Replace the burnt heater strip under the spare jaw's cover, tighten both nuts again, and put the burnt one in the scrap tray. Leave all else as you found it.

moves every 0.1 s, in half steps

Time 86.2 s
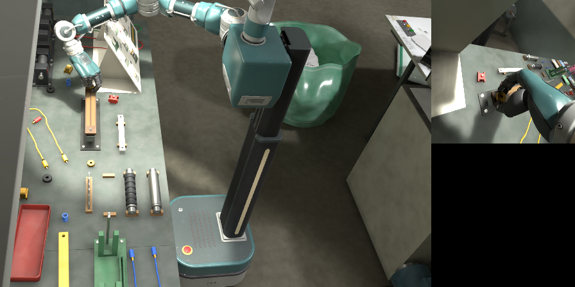C546 R439826613500600500583500444022t516528624i524564626m506565625r490540566l478539559e485754659

Rt499504500i500494500m500495500
Rt499500500i499498500m500499500
Rt500507498i499496498m500497498r500500499
Rt501514496i498493497m499494497r500500497l501500497
Rt502519494i498490496m499491496
Ri498490497r500500497
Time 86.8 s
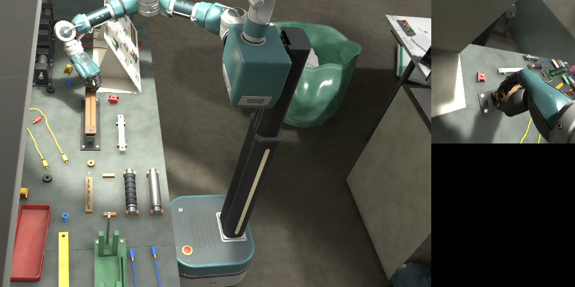C546 R439826613500600500583500444018t515530624i524563626m506564625r490540564l479539558e485754659

R502498498500488500500i498489497m500491497r500500497l501501497
R502498498500468500500r500500497
R502498498500438500500t502514496i499490497m500493497r500500497
R500498500500410502500t500512497i499491498m500494498r500500497l500500498
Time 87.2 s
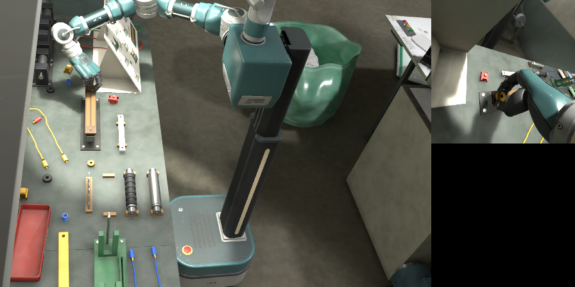C546 R439826613500600500593500464018t516530624i524563626m506563625r490540560l479540554e483754654

R500498500500394500500i499491497l500500498
R500498500500388500500t500514496i498490497m500493497r500501498e479482443
R500498500502386500500t500516495i498489496m500492496l500501499
R500496500502384502500t501517494m500491496r499501499l500501499
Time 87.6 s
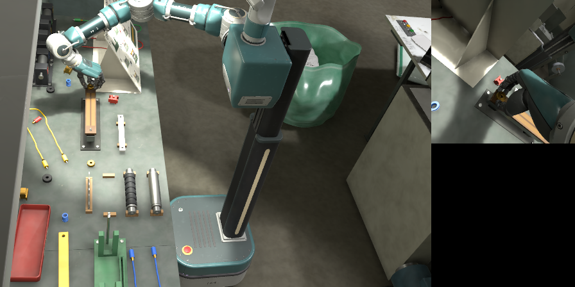C546 R439826612500600499596500528018t516530624i524562626m506563625r491540558l479540552e479751643

R500496498502386500500r499501499
R498496498500386500500l500501499
R498496500500386500500
R500496500500386502500t502516495r500501499
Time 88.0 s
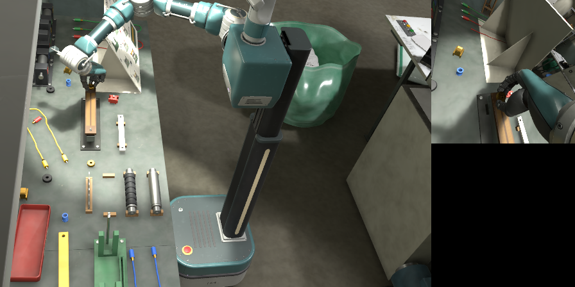C546 R439826612500600499537500593017t515530624i524562625m506564625r490541557l478542551e479745645

R500496498500386502500
R498496498500386500500e517460546
R498496498500384500500
R500498498500384500500e531476568
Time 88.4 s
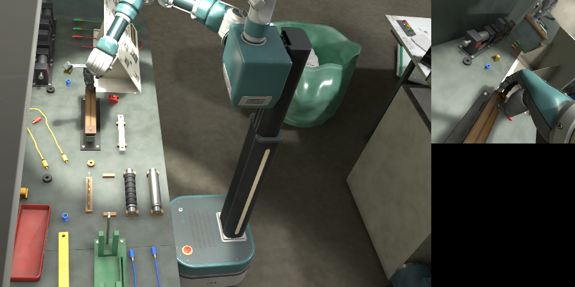C546 R439826612500600500460500592017t514529624i524560625m506563625r490542556l478542551e482738653

R500498498498386502500e542496584
R500498498498386500500e554508597
R502496498498386500500e562512597
R501498496498384500500t502519495i498492498m500494498r500501499e570520596
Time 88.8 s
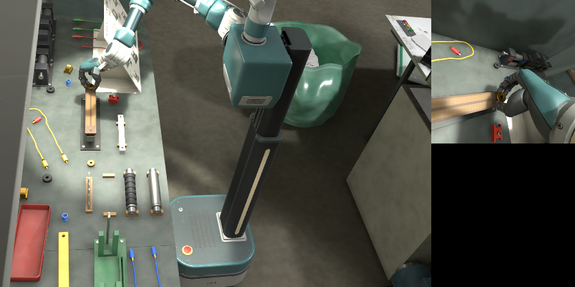C546 R439826612501600500410501545017t515528624i524560625m506562624r490542556l478542551e492738671

R502496498498408502500
R502496498499450504500
Rt501520494
hold
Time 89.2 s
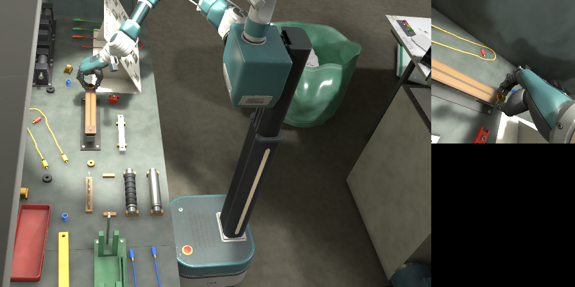C546 R439826612499600500400499494018t516528625i524561626m506561625r490543556l478542551e499740680

hold
R500496498t500510498i499496499m500497499
Rt501500500i500499500m500499500
Rt500499500i500501500m500501500
R502496498500504500500t500499500i500502500m500502500
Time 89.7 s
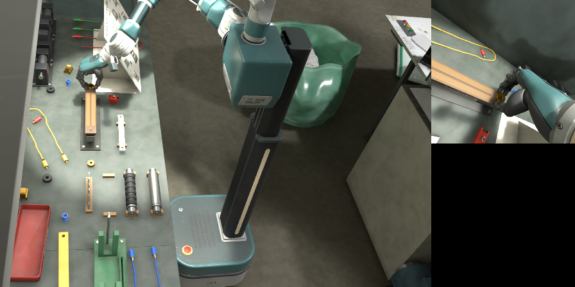C546 R439825612499600500400499494021t517526625i524561626m506562625r490543556l478542551e499740680

R502496498500522500500t500499500i500503500m500503500
R502496498500546500500t500499500i500503500m500503500
R502496498500576500500t499495499i500509500m500507500r500499504l500499503
R502498498500600500500i500507500r500499503
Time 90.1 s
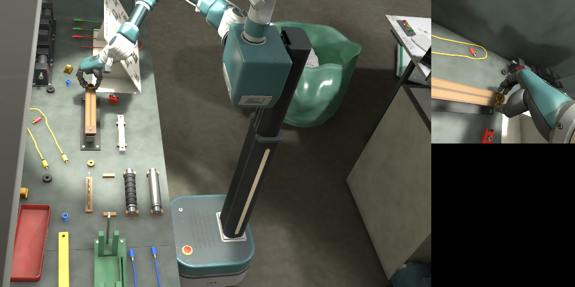C546 R439825612500600500403500524028t516523625i524566626m506566625r490542556l478541551e495741675

R502498498500612500500t499498499r500498507l501498506
R502500498500614502500t499501500r500499504
R502500500500614502500l500500503
R504500499500614500500t500502500r500500502l500500502
